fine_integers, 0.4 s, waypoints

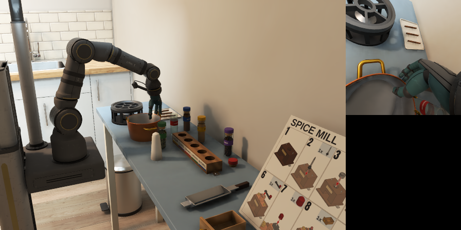R 440 86 67, -31 -24 -92, 73 57 -39, 25, tips 13 18 105, 18 58 106, 3 54 106. Base. Camera -19 -1265 547, 36 88 -31, 92 -38 -1
43995,8608,6714,-12799,-26208,5260,2549,1311,1793,10454,1792,5761,10554,345,5444,10585,0,0,0

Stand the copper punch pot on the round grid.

43642,8378,4245,-12805,-26215,5247,977,1318,2528,10458,1792,4814,10560,346,4479,10567,2,-9,0
